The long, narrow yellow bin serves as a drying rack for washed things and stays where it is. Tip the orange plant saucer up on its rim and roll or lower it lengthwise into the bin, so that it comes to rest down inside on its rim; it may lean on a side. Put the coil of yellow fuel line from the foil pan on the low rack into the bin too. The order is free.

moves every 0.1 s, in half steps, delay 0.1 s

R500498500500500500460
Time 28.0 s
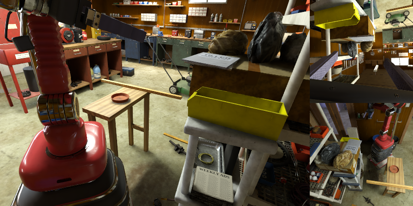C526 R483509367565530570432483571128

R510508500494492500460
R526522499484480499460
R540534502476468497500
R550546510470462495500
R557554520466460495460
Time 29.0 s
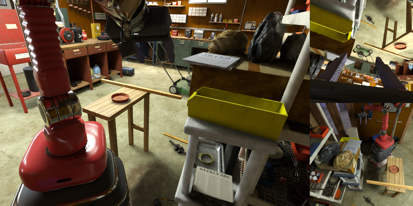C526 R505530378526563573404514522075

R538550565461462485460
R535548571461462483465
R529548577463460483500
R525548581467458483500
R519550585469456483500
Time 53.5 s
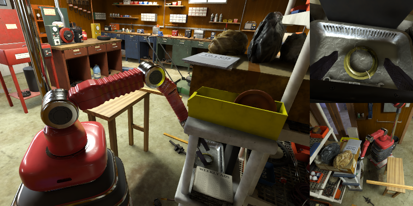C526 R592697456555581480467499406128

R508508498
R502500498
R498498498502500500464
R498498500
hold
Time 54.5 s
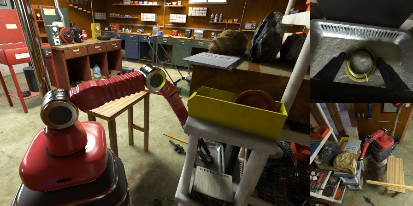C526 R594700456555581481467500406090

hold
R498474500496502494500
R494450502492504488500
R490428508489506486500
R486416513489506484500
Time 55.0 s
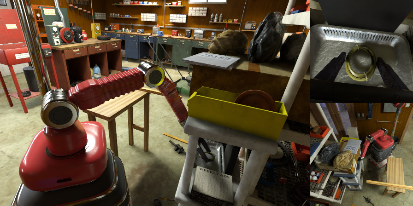C526 R593694456559577477465498406087

R477404517493506482500
R465398519495506484500
R453400518500508488500
R441408516504508494500
R426420513506508502500
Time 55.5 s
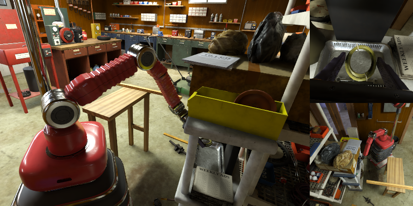C526 R584668461567568470459501409086

R414430507510508508500
R406438500515510513500
R402442496517512517500
R404444494519512517500
R404442492523514517500
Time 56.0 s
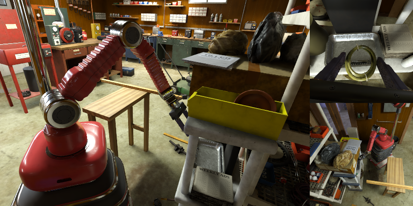C526 R560650462558577474452508413086

R407438488525516517500
R411432485527518515500
R419428481529522513500
R425424475529524513500
R435422466526526511500
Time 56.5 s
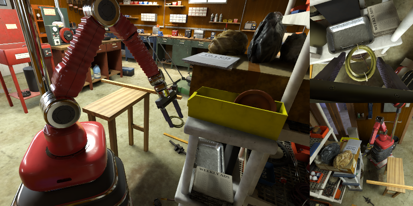C526 R536633457545588487436521426086

R444420460526528511500
R452420456524530511500
R460418453522530511500
R466416453520530511500
R474414457520532511500
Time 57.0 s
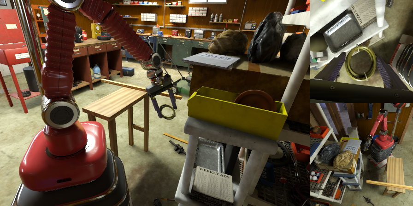C526 R522612445534594497418529451086

R485408463522532511500
R497400468522530511500
R507396472520526511500
R519394475518526511500
R529394475518526509500
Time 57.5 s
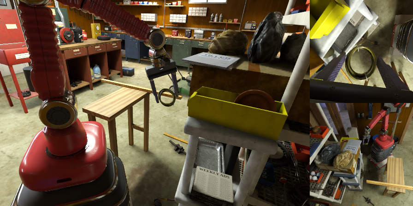C526 R519586436525596509405527481086

R535398475518524507500
R543402472518524505500
R553408470520524505500
R565422466522526505500
R576436459524528503500
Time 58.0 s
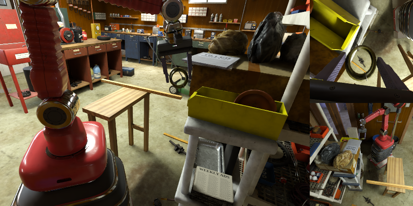C526 R531560429522595522403521508086

R586458455524528501500
R592478454524526501500
R590502455524524503500
R582516457524522503500
R567522463520516503500
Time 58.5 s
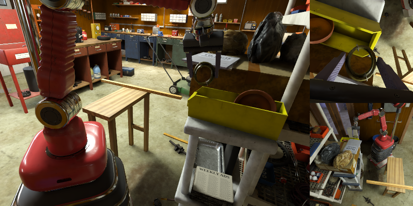C526 R552553418525590536407513533086

R549522472516512501500
R527514483
R508502494502502500500
hold
hold
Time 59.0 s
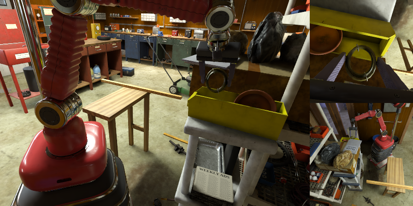C526 R563557411527586544410506543086

R502524504
R506550510502500498500
R508564512
R506566512502500498500
R506566512
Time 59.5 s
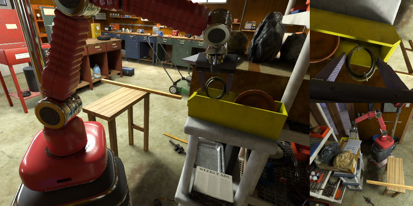C526 R565568413528585545410507543086

R506558512
R504548510498500502500
R502538506
R502526504
R500518504498500500500
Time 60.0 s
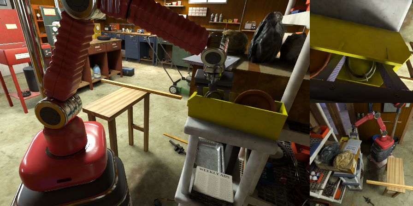C526 R566583416527585545410506543086

R500508502
hold
hold
R500498500500500500500
hold
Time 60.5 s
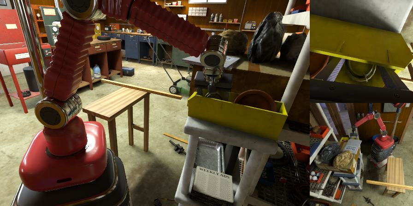C526 R567584416528585544410507543087

hold
hold
R498498500500500500526
hold
hold
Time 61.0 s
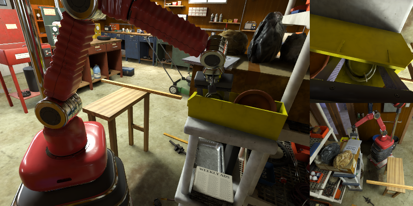C526 R567584416528585544410507543086

hold
hold
hold
R500496500
R496484494
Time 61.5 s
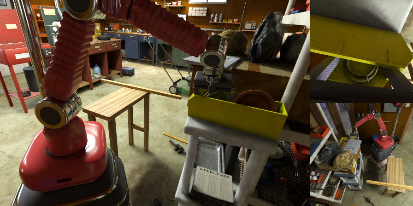C526 R567584416528585544410507543112

R491466486500500502500
R487448480
R485436477
R483422473
R481414469500500500516
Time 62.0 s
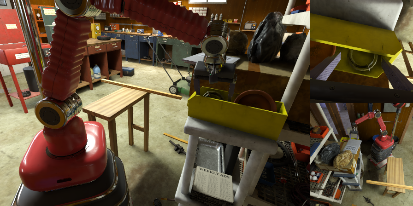C526 R564572412527586544410506543112

R481414469
R483422471
R487434476
R489446480
R492466488
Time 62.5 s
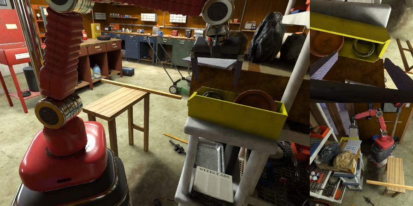C526 R559552404527586544410507543128

hold
hold
hold
R500498500
hold
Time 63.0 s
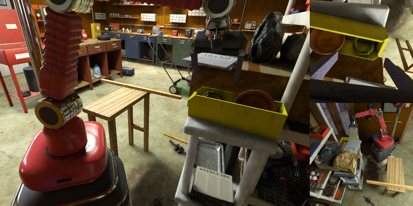C526 R558549403527586544410506543128

hold
hold
hold
hold
hold
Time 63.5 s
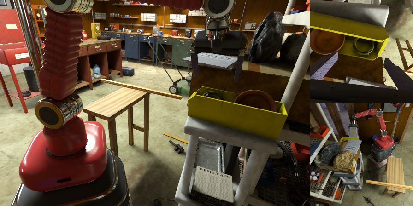C526 R558549403527586544410506543128

hold
hold
hold
hold
hold
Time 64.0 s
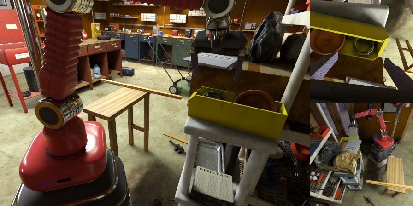C526 R558549403527586544410506543128

hold
hold
hold
hold
hold
